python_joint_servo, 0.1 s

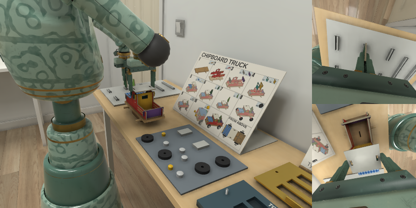R joints 51 8 -84 99 88 -117 27, 308 31 137, 0 0 -100, -99 -16 0, 91. L joints 35 71 -75 108 78 -69 -19, 301 384 72, 0 0 -100, 99 16 0, 4. Torso joints 465. Base. Camera 79 -873 450, 28 88 -39, 95 -31 0
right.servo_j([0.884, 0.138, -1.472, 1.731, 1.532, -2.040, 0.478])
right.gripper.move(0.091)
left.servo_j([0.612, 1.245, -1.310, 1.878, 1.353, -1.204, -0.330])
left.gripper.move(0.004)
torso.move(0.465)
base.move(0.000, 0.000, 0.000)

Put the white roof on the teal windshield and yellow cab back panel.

right.servo_j([0.877, 0.137, -1.473, 1.723, 1.520, -2.031, 0.466])
right.gripper.move(0.081)
left.gripper.move(0.000)
